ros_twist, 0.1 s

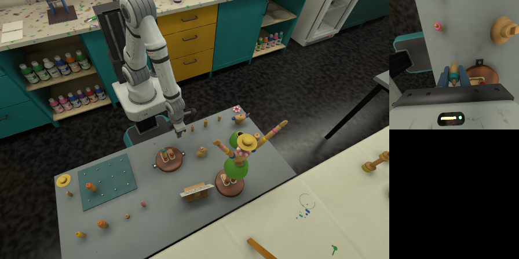R 384 59 796, 0 0 -100, 100 -7 0, 22. Base. Camera 924 -171 1662, -49 30 -82, 51 86 1

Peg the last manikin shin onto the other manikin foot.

twist: {linear: {x: 0.153, y: -0.162, z: 0.101}, angular: {x: 0.00, y: 0.04, z: 0.00}}
gripper: {position: 0.000}
cmd_vel: {linear: {x: 0.000, y: 0.000}, angular: {z: 0.00}}
